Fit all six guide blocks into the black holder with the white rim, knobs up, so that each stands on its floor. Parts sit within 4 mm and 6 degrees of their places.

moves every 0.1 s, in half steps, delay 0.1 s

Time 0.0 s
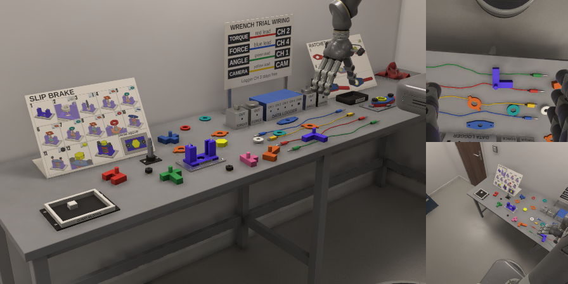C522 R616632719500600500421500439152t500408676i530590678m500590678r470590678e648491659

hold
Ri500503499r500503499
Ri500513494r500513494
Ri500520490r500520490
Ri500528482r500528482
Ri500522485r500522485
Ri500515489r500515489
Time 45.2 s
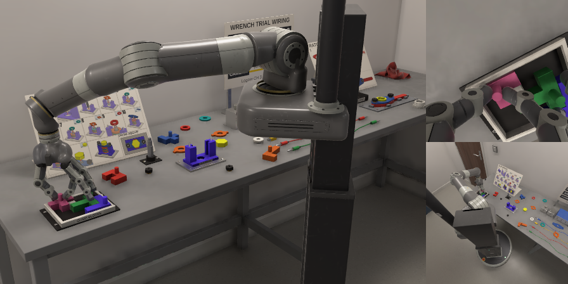C522 R380682596504600500599496509012t500482675i530595676m500517679r470595677e456572553

Rt500494500i500502499m500505499r500502499
R500496500t500487501i500515492m500510500r500516492
R500480500t500486500i500517491r500520488
R502458504500502498500t500492500i500516490r500521486
R513438517500506500500t500498500i500515489r500512491
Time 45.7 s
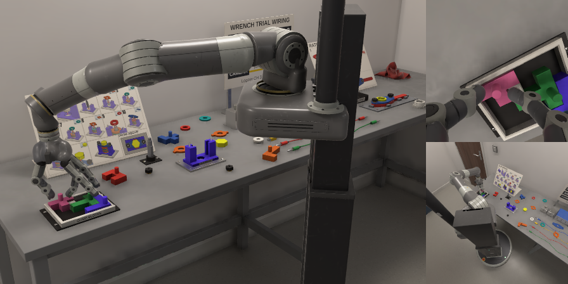C522 R380680597505600500599496509030t500472676i530606670m500525678r470609670e456571553

R524430535500508500500i500513490r500511491
R539432556500514498500i500509493r500507494
R550444572500518498500t500501500i500506496r500505496
R558464581500520498500t500501500r500505496e501468512
R560482585500522498500r500508493e497484516
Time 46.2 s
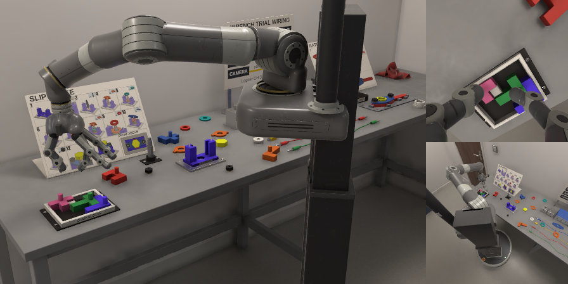C522 R390662610504600499600496497035t500469676i530624658m500528678r470618663e458557553

R560500589500524498500r500505496
R561516589502524498500
R560532585502522498500
R556540579500520500500r500502498
R547544568500518500500
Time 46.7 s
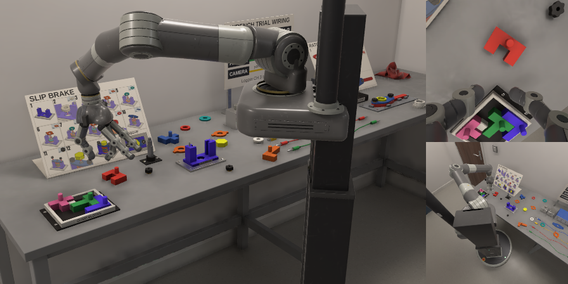C522 R407666634505600498597495476034t500470676i530625657m500528678r470623659e455555560

R537540554502514500500
R526530537502510500500
R517520523502506500500
R508510510
hold
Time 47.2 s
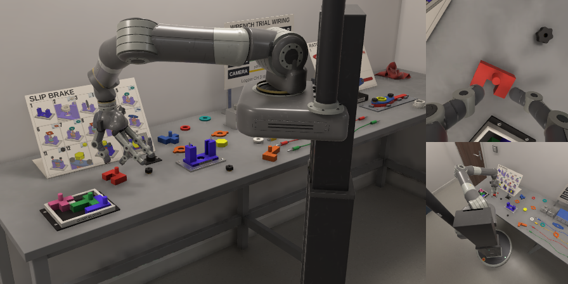C522 R415674645505600498594495466034t500470676i530625657m500528678r470623659e452560568

R500500500
hold
R500504502t500504500m500494499r500502498
R500516502
R500528504t500504500m500494500
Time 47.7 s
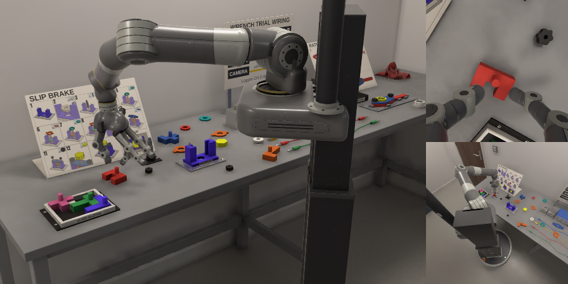C522 R415675645505600499594495466031t500471676i530625657m500525678r470623659e452561568

R500534506t500504500m500496500
R502532504t500504500m500496500e496526504
R502522502t500504500m500495500e498522500
R500514500t500504500m500495500
Rt500504500m500495500
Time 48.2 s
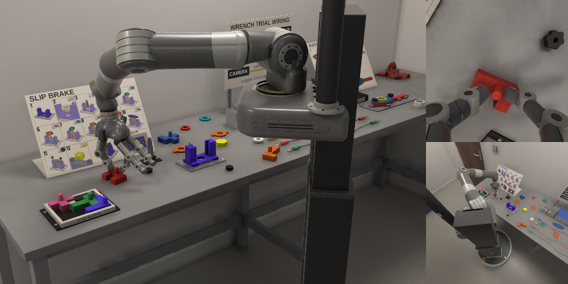C522 R415683646505600499594495466018t500477676i530625657m500518678r470622659e451567569

Rt500504500m500495500
Rt500504501m500501500
Rt500504501m500501500
Rt500500499m500497499
Rt500502499i500497503m500490497r500501499
R500492500t500503498i500493506m500487496r500496503
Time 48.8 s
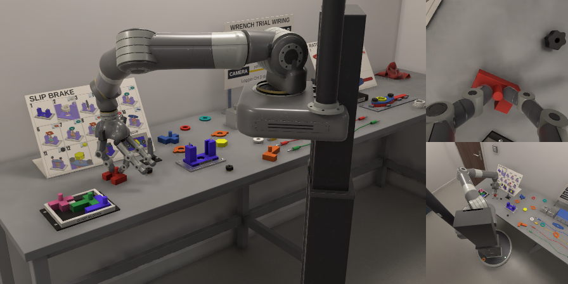C522 R415683646504600499594495466012t500481676i530625657m500517679r470622659e451567569

R500478500i500493506m500489496r500492506
R500460500t500505498i500492506r500491507
R500452500t500506498i500492506m500492497r500495504
R500468500i500492506r500498501
Ri500492505r500499500
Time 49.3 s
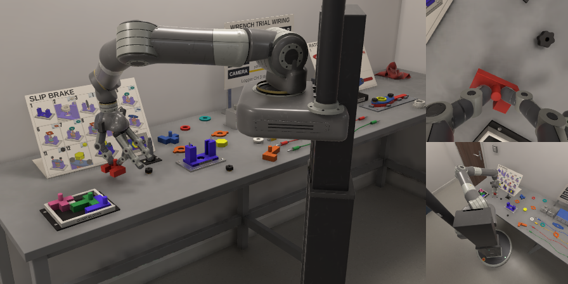C522 R415674646504600499594496466010t500481676i530614666m500514678r470609669e451562568

Ri500492505
Ri500493504r500495503
R500498498i500492504r500493504
R498488492500492500500
R493476486500484500500i500494503
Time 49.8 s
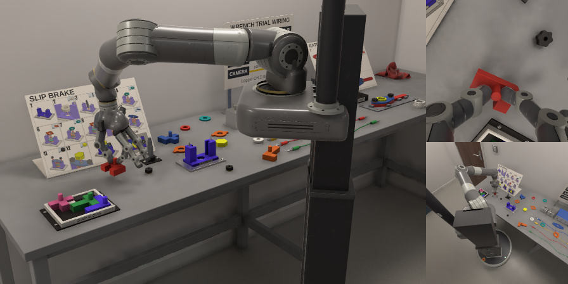C522 R415674646505600499594495467010t500481676i530602673m500514678r470603673e452561568

R489468479500478500500i500494503r500496502
R487466471498470500500
R484470467498466500500
R482474465500464500500r500497501
R482478465500464500500
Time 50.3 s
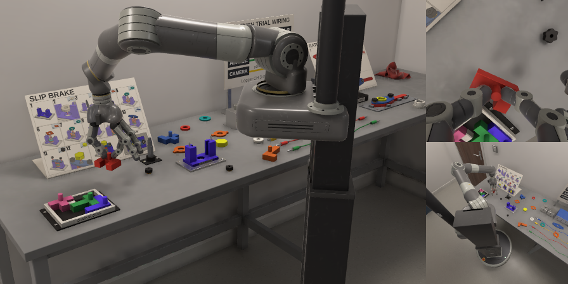C522 R411666639504600499600496492010t500481676i530595676m500514678r470599675e454553565

R484482463500464500500
R484484465500464500500r500498501e511484481
R482488465498464500500
R482492465498464500500
R482496465500464500500
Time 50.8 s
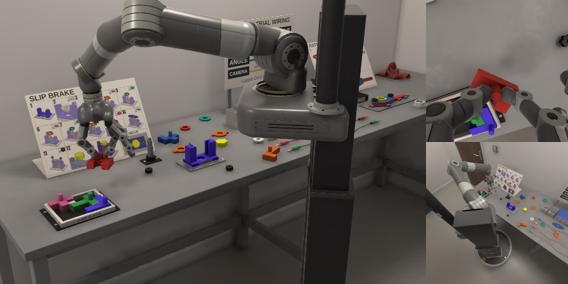C522 R406661629504600500596496527010t500481676i530595676m500514678r470595676e457548560

R482498465500464500500
R482498465500464500500
R484502465500464500500
R484506465500462500500
R482508465498464500500
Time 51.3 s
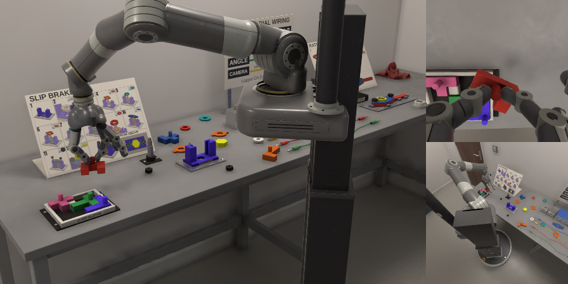C522 R402661620504600502583496556010t500481676i530595676m500514678r470595676e459544557

R482510465498464500500
R484514467500464500500
R484518465500464500500
R487526471500470500500e498516492
R489534479498478500500
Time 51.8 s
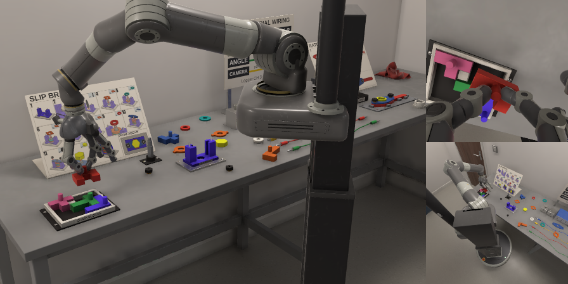C522 R397666610504600503556496583010t500481676i530595676m500514678r470595676e460544555

R493538488498488502500
R500536498
R502526500
R500516500
hold
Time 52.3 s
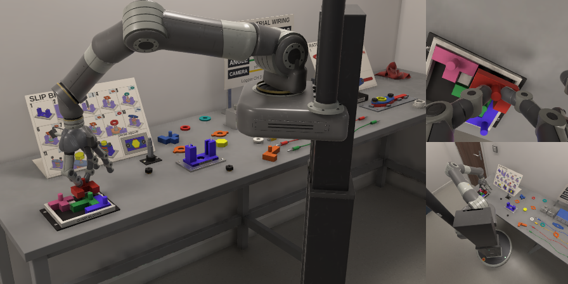C522 R396675608503600502549497587010t500481676i530595676m500514678r470595677e458550556

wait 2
R500500500
hold
R500504502502500498500
R500506502
R500510500
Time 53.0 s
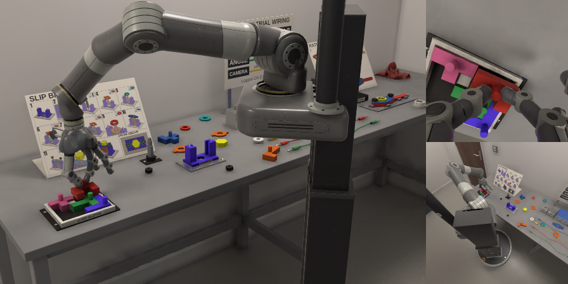C522 R396675608503600503549496587010t500481676i530595676m500514678r470595677e458551556

R502510500
R502510500
R500510500
R500510500
R500510502
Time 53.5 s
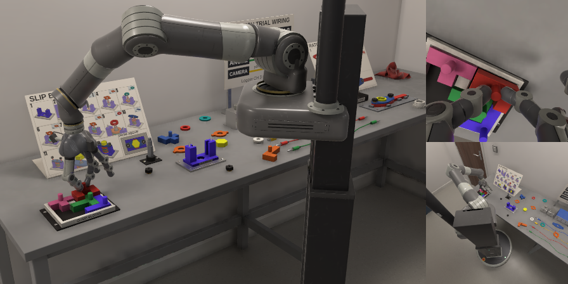C522 R396678608504600503549495587010t500481676i530595676m500514678r470595677e457553556

R500510502
R502512502m500493498
R502514504
R504514504m500495499
R502510502
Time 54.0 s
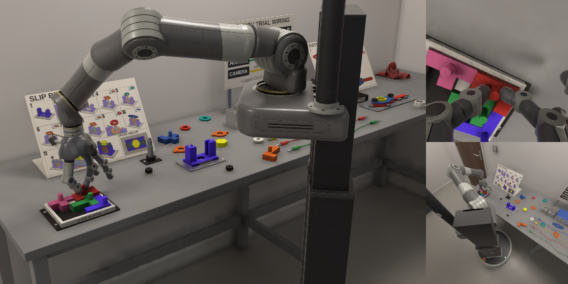C522 R396681608504600503549495587010t500480676i530595676m500514678r470595676e457554556

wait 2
Rt500504498m500495498
R500500500t500501500m500498500
Rt500499500m500501500
Rt500497500m500502500
Rt500496500m500504500
R500498500t500495500i500502499m500505500r500502499
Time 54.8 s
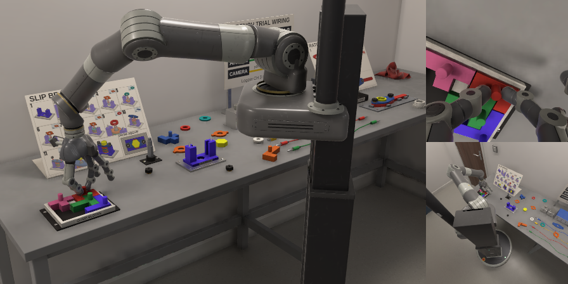C522 R396681608503600503549496587013t500480676i530595676m500516679r470595677e457555556

R500482500t500488500i500515492m500511499r500515491
R502462504t500490500i500517491r500519489
R511444521t500495500i500516490r500520488
R520438543500498500500i500514490m500503500r500517488
R529442567502498502500i500512491r500511491e507454520
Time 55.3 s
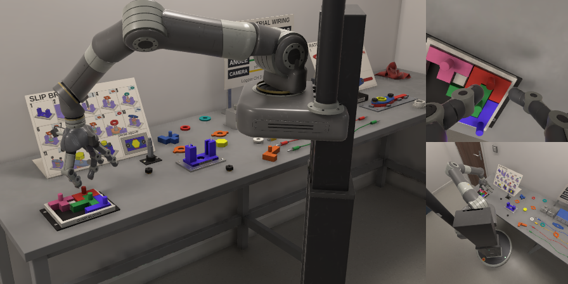C522 R397672611503600503549495587034t500469676i530612667m500527678r470615665e458549556

R536450580502498502500i500510492r500507494e505458526
R540456586502498502500i500506495
R541460590r500502498
R543464592502498502500r500501499
R543468592
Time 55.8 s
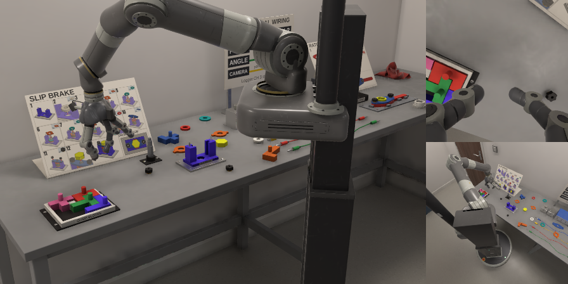C522 R407661631501600505548495588034t500470676i530624657m500527678r470624658e459537565

R543472592502498502500
R543476594502498504500e499478554
R543480596
R545482594502498502500
R543486596502498504500
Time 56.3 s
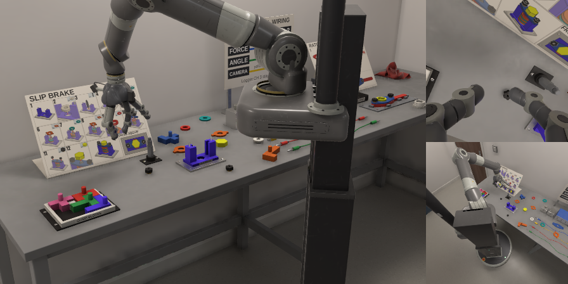C522 R419653659498600506546495589034t500470676i530625657m500527678r470624657e459529581

R545492596502498504500
R545496596
R543498596502498502500
R545504596502498504500e501508570
R545510594502500504500
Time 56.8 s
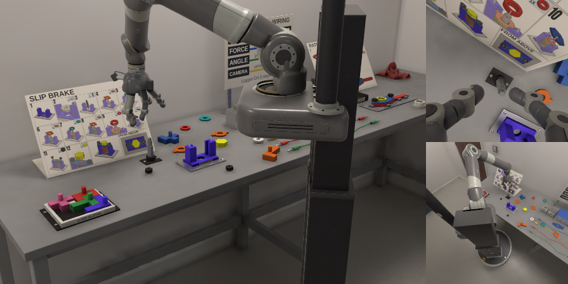C522 R431651686495600508544495590034t500470676i530625657m500527678r470624657e460526601

R543518594504498504500
R543524594
R543532592502498504500
R542538588
R542546586502500504500
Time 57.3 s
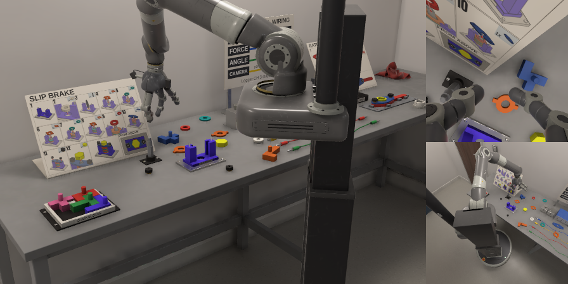C522 R443658712492599509542495590034t500470676i530625657m500527678r470624657e461532623

R536552580504498504500
R531552567504498504500
R525548551e510544550
R516538537e508536536
R509528522502500502500e505524522
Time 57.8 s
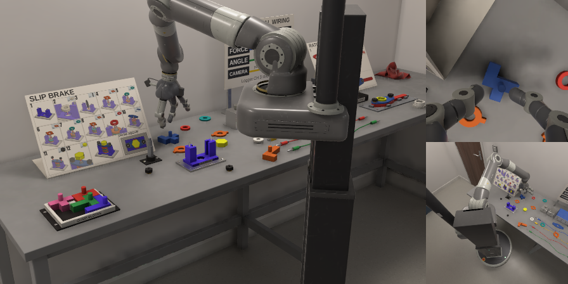C522 R452671730490599510541495591034t500470676i530625657m500527678r470624657e465544642

R504512510
R502502502
hold
hold
R504516496t500504500m500497500
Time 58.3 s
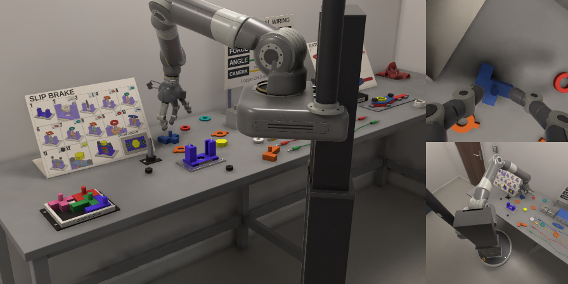C522 R453674732489599511542495591034t500470676i530625657m500527678r470624657e466548645

R508530494m500496500
R510536496t500504500m500496500
R508532498t500504500m500496500
R506526498t500504500m500496500
R500516498t500504500m500496500
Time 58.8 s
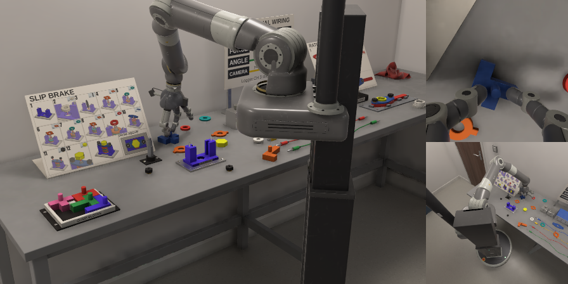C522 R455682731489599511542495591025t500474676i530625657m500523678r470624657e466551647

Rt500504500m500496500
Rt500504500m500496500
Rt500504500m500496500
Rm500499500
Rt500504500m500501500
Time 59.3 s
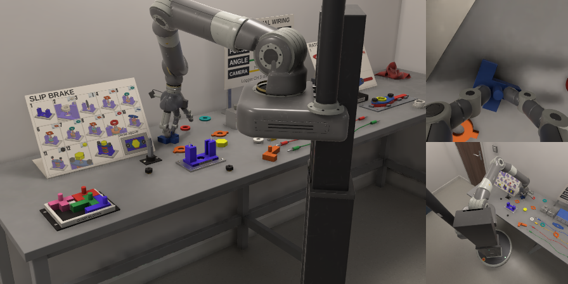C522 R455683731489599511542495591015t500479675i530625657m500518678r470624657e466552647

hold
R502494500t500504501
R502482500t500504501
R500462500t500504500
R498450500t500501500m500499500
R500466500t500503498i500499501m500494498r500498502
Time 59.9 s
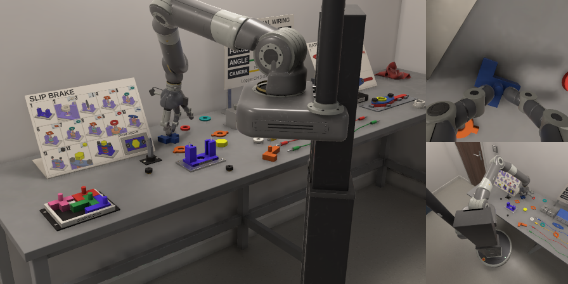C522 R455679731489599511542495591012t500484676i530625657m500520678r470624657e467549646

Rt500505498i500495504m500490497r500494505
R500502500t500505500i500500499m500495500r500501500
Rt500503501i500501498
Rt500502501m500499502
R500498500t500491501m500504501
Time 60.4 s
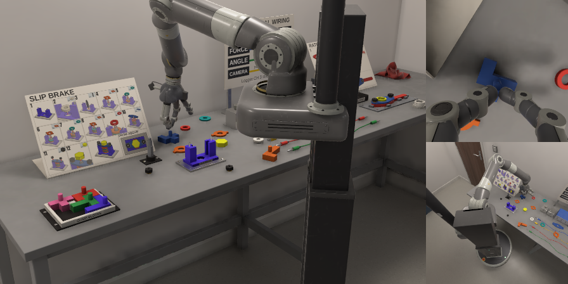C522 R455674731489599511542495591001t500489675i530622658m500513677r470623658e467546645

R500496500498502498500t500483500i500501500m500512500
R500494502498504494500t500482500i500500501m500514500
R500490502496506490500t500487500i500500501m500511500
R496486502493506488500
R496486504493506488500
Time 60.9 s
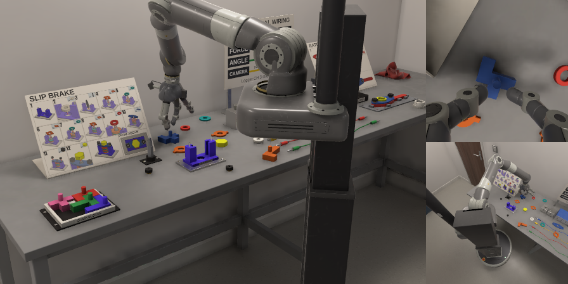C522 R455673731493599509544495590028t500474676i530625657m500525678r470625657e466548644

R500490502495506488500
R500494502496504492500
R498496500496502494500
R502500502498502496500
hold
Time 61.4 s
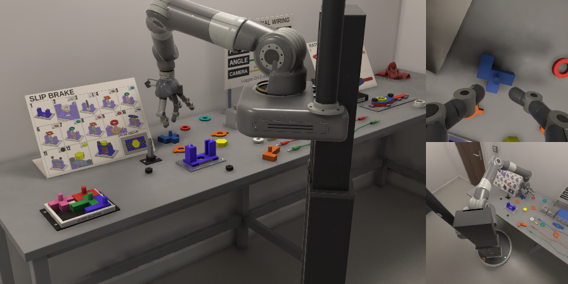C522 R455671732501600505548495588033t500471676i530624657m500527678r470625657e464552644

hold
hold
R498518500t500506500m500495500
R498538500
R500548502m500495500
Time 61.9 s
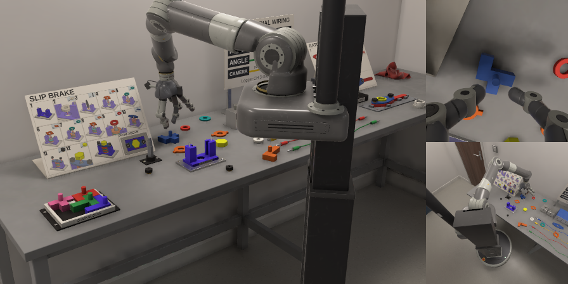C522 R455673732503600504548495588029t500473676i530624657m500525678r470625657e464554644

R500544502t500506500m500495500
R498534500t500506500m500495500
R498522498t500506500m500495500e496518498
R500510500t500506500m500495500
Rt500506500m500495500
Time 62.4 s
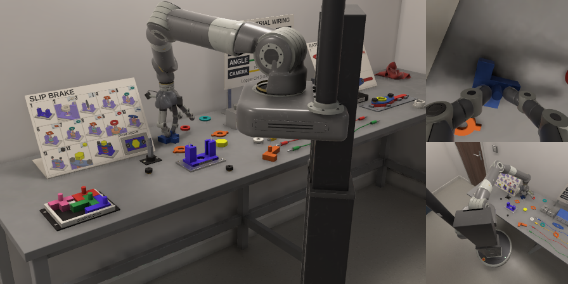C522 R454683732503600504548495588014t500481676i530624657m500518678r470625657e464561646

Rt500501500m500499500
Rt500503498i500499500m500494497r500498502
Rt500505497i500495504m500490495r500493506
R500500500i500491507m500490496
R500490500t500506498i500492506r500493506
R500478500i500494504r500492506
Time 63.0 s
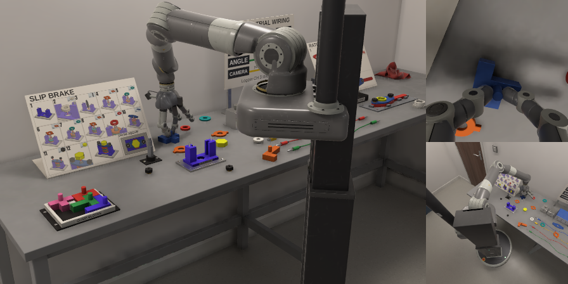C522 R454683732503600504548495588010t500483676i530616664m500516678r470620661e464561646

R500462500i500498501r500492506
R500452500i500501500r500492506
R500466500i500503498r500492505
R500488500
Ri500500499r500497502
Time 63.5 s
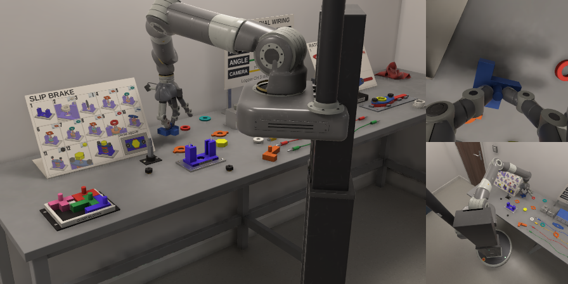C522 R454674732502600504548495588010t500483676i530607671m500516678r470609669e464555645

Ri500498501r500496502
R502496500i500496502r500496502
R500478498i500494504r500497501
R498456494r500497501
R493434482i500496502r500496502
